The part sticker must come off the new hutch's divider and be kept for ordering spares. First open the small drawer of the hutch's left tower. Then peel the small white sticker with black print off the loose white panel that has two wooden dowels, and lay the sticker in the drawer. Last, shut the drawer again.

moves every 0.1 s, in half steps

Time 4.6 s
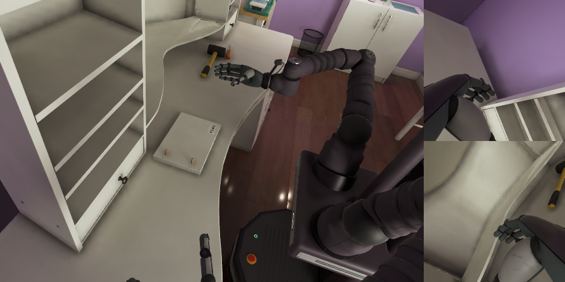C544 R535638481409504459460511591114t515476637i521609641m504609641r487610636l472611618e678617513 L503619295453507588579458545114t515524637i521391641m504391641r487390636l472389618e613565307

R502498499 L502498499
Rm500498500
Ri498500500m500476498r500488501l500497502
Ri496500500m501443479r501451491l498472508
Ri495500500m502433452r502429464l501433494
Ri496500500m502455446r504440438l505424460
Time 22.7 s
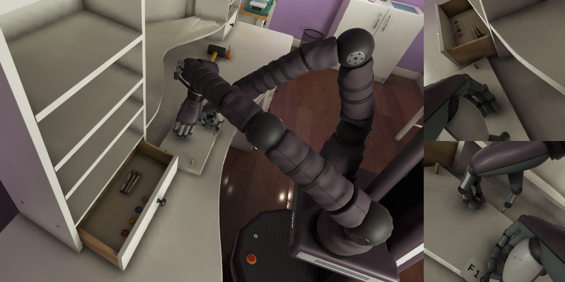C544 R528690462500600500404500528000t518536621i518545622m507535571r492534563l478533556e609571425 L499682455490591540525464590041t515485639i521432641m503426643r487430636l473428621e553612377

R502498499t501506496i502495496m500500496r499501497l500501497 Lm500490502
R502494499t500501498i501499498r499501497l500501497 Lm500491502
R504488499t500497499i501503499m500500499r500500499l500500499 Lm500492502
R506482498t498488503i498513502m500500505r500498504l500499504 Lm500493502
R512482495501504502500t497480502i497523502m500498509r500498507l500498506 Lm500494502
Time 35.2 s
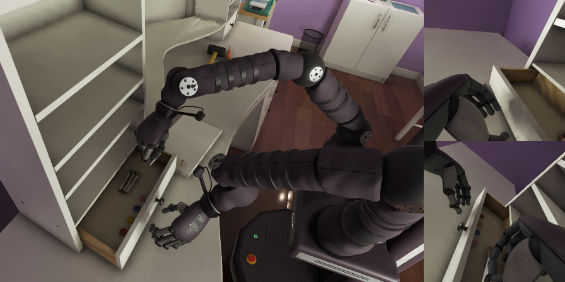C544 R482662389495600503448499415000t516533622i518545622m507535572r491534563l477533556e584591427 L493677347441571538541486590038t515485639i521432641m504432641r488430636l473428621e588571313

Rr500499501
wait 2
R501508502
R497524503
R491546502500500497500
R484562500
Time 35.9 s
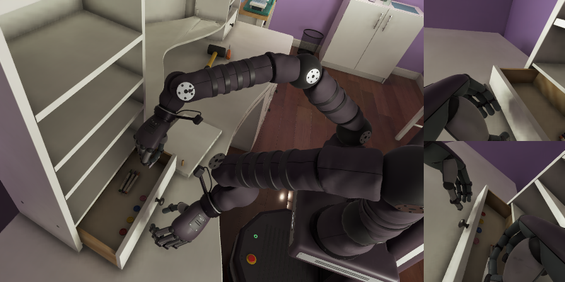C544 R481668389496600503448500415000t516533622i518545622m507535572r491533564l477533556e583593427 L493677347441571538541486590038t515485639i521432641m504432641r488430636l473428621e588571313

R484570500
R484570500
R491562502
R496548501
R503534500
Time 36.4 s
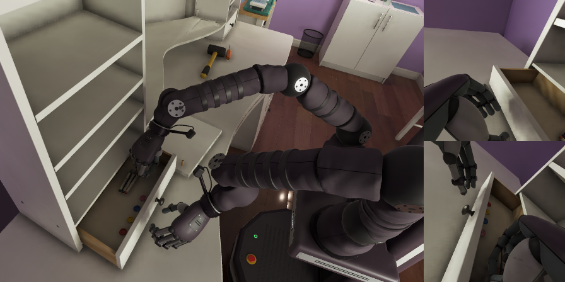C544 R478681389496600503448500415000t516533622i518545622m507535572r491533564l477533556e578601426 L493677347441572538541486590038t515485639i521432641m504432641r488430636l473428621e588571313

R511526498
R516520497
R519516497500498500500
R514518498
R510520499i500498499r500501499
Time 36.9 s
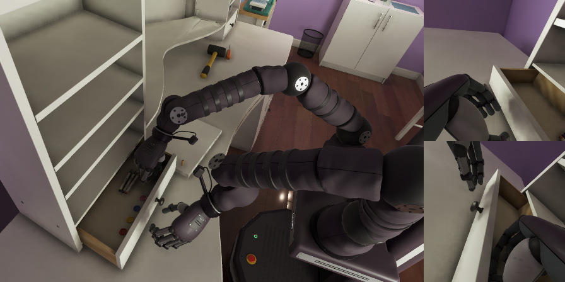C544 R481686388496600503448500414000t516533622i518545622m507535572r491533564l477533556e578601427 L493677347441571538541486590038t515485639i521432641m504432641r488430636l473428621e588571313

R506522500t501504498m500500499l500500499
R504522502m500501499r500501498l500501499
R503518500m500501498r500501498l500501498
R503514500t501503499i500499500m500500499r500500499l501500500
R503508500m500500501r500499501
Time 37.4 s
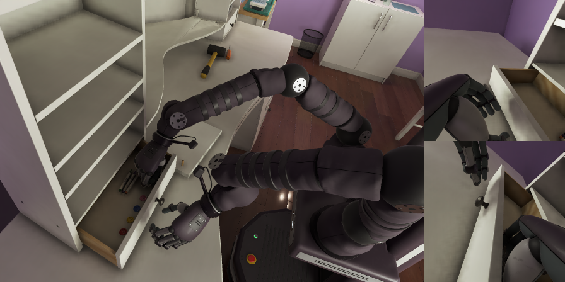C544 R481691388496600503448500414000t516533621i518545622m507536570r491535561l478534555e577602427 L493677347441571538541486590038t515485639i521432641m504432641r488430636l473428621e588571313

hold
Rt502504498i501497499m499500500r501500500
Rm499500498r500501498l499501499
hold
Rt501504499m500501498l499501498
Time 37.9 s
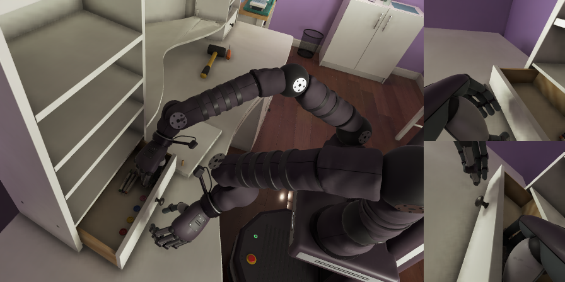C544 R481691388496600503448500414000t516533621i519544621m506536569r491535560l477534555e577602427 L493677347441571538541486590038t515485639i521432641m504432641r488430636l473428621e588571313

Rt501502499i500501500m500500501r500500501l500500501
Rt500496501i498509501m500499506r500498505l501498504
Rt500491502i498515502m500500507r500497508l501497507
Rt500490502i497515502m500501506r500498508l500498507
Rt500489503i498513502m500501504
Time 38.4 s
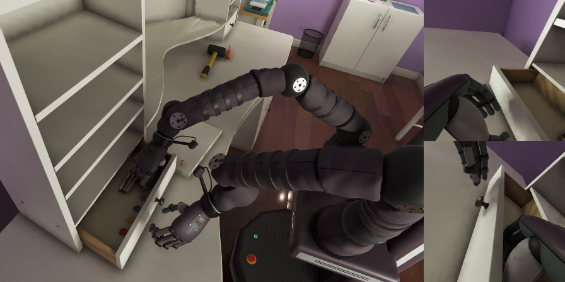C544 R481691388496600503448500414005t516527621i517558622m506537576r491532569l478532562e577602427 L493677347441571538541486590038t515485639i521432641m504432641r488430636l473428621e588571313

Rt500492500i498509501l500500502
Rm500500502
R503504503i499504501m500499503
R503500503t500502500i500499500m500499501r500500499l500500499
R503494503t500505500i500496500m500499497r500500496l500500497
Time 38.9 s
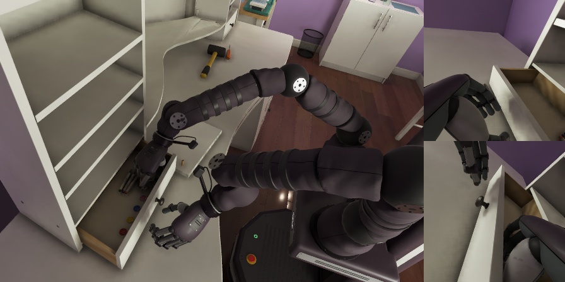C544 R481691388496600503448500414012t516522621i516563621m507536579r491532569l478532562e577602427 L493677347441571538541486590038t515485639i521432641m504432641r488430636l473428621e588571313

R504480505
R502462506m500500496r500500496l500500497
R500436503t500502500m500500496r500501496l500501497
R496414501t500497501i500501501m500500503r500500503l500500502
R494398500t500497501m500500506r500500506l500500504e516478488
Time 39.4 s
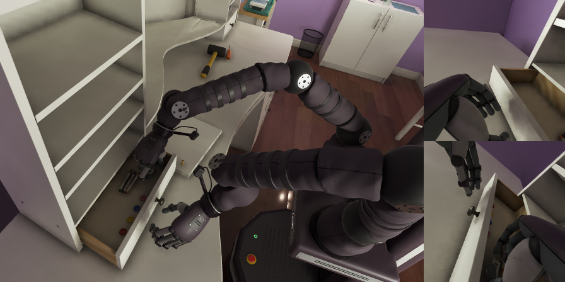C544 R481679389496600503448500414007t516525621i516559622m507535576r491532566l478532560e579599427 L493677347441571538541486590038t515485639i521432641m504432641r488430636l473428621e588571313

R497396500m500500506
R502412499r500500502l500500502
R503432500
R503460500
hold
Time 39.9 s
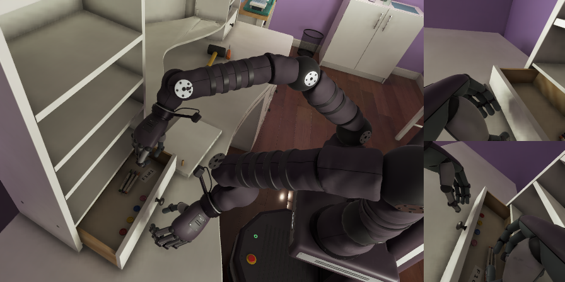C544 R480664389496600503448500414009t516524622i516560622m507535580r491532570l478532563e582595426 L493677347441571538541486590038t515485639i521432641m504432641r488430636l473428621e588571313

hold
hold
R503498503
hold
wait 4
R512496511497504503500t499491500i499509500
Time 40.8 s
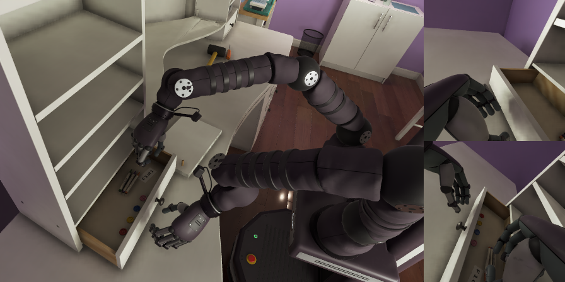C544 R480664389496600503448500414009t516524622i516560622m507535580r491532570l478532563e582595426 L493677347441571538541486590038t515485639i521432641m504432641r488430636l473428621e588571313

R524494521497510505500t499484506i498521512 L501496502
R544488538494518508500t500478515i499526517 L495496504
R562484549491524511500t503480516 L488496508
R573482561489528512500t502486510i501509506 L474498512
R579482566488530513500t499494504 L461500519
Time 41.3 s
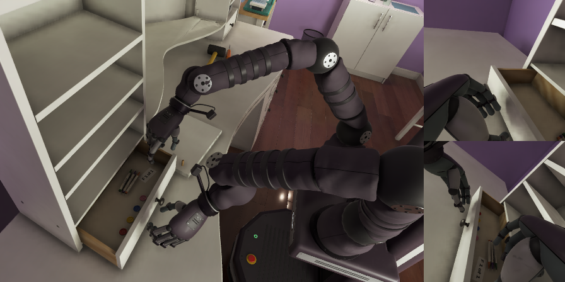C544 R490661396490599498438492422050t517496639i515588640m507535580r491532570l478532563e594580433 L491677348441572538541486590038t515485639i521432641m504432641r488430636l473428621e587572313

R581484568488530513500t499498501 L446498523
R582484566488530513500t500499500 L437500529e449532500
R582484566489530512500t499499500 L430498532
R581484568489530512500 L426498533i502497501
R579484566486530512500 L427498532500500500500i502496501
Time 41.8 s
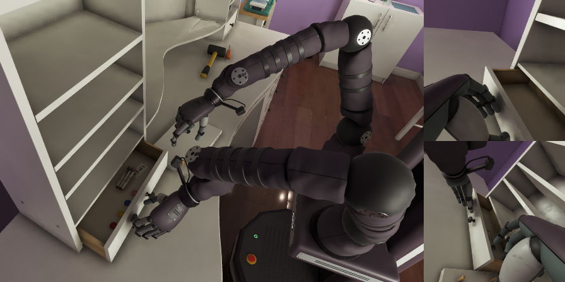C544 R507658410478597493423478440053t515494640i515589640m507535580r491532570l478532563e616567445 L478677353441572537540486591036t515485639i520436639m504432641r488430636l473428621e576578314

R579484566486532512500 L426496533i502494502
R577486563489530512500 L427496532i502492502
R570486556491526511500 L429496531i502491502
R559488546492522509500 L439496524i502490503
R547490538492518507500 L451496519i502489503
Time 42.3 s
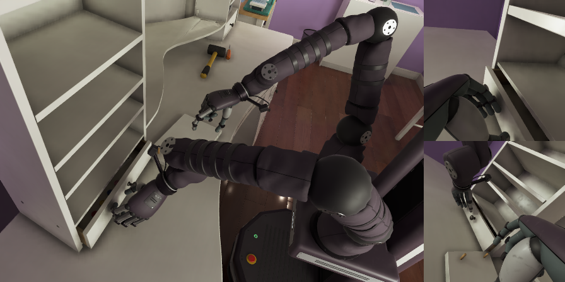C544 R522654423467594490415466460053t515494640i515589640m507535580r491532570l478532563e636562455 L463677361442572537540486591036t515485639i521437639m504432641r488430636l473428621e566585317

R534494526495512504500 L461496513i502488503
R521496518497508503500 L468498512i502488503
R511498509 L472498511i502487503
L478498509
L486498505i502489502
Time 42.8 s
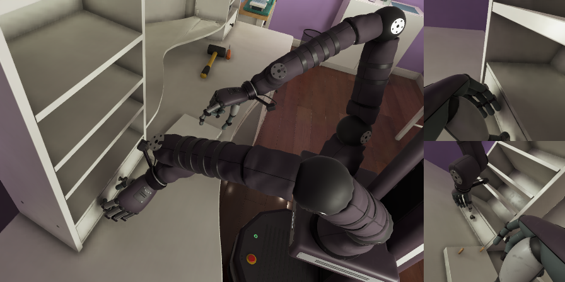C544 R527654427464593490413463467053t515494640i515589640m507535580r491532570l478532563e642562457 L457677364442572537540486591038t515485639i521432640m504432641r488430636l473428621e562589319

Li502489502
hold
hold
Li503488503
hold
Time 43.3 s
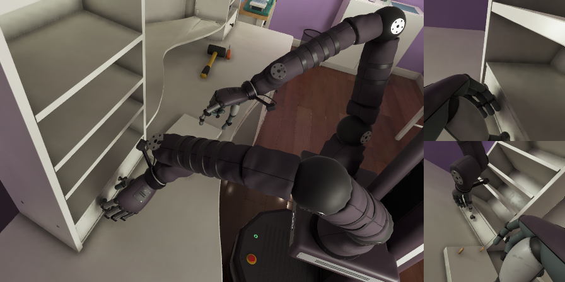C544 R527654427464593490413463467053t515494640i515589640m507535580r491532570l478532563e642562457 L457677364441572536539486591037t515485639i521433640m504432641r488430636l473428621e561589320

R502500499 Li503487503
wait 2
Li503487503
hold
Li503486503
L493496501t500506500i504480502m500494500r500494500l500494500
L503490497t500516500i504467500m500484500r500486500l500485500
L517482493i504464499r500486500l500486500
L543468486497504500500i504467498
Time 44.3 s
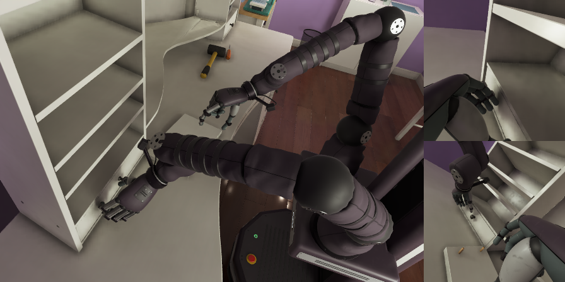C544 R526654427464593490413463467053t515494640i515589640m507535580r491532570l478532563e642562457 L458676364441572537539486591068t515498640i522410641m504418641r488418636l473415621e563588319

L568454486493506498500
L584440496485510492500i498508501l500499500
R503496500 L585432505477512489500i497519502
L581430514471514485500i497519502
L578434516470514484500
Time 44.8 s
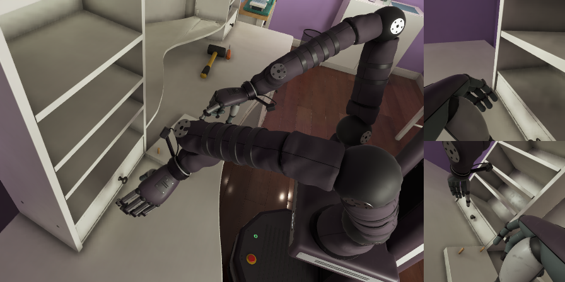C544 R526654427464593490413463467053t515494640i515589640m507535580r491532570l478532563e642562457 L474664362448579531545495589072t515501639i522411641m504416641r488415636l473412621e576577317

L571440515473514484500i499504500
L560450514477512486500
L542464508484508490500
L527476506489506494500
L514486504
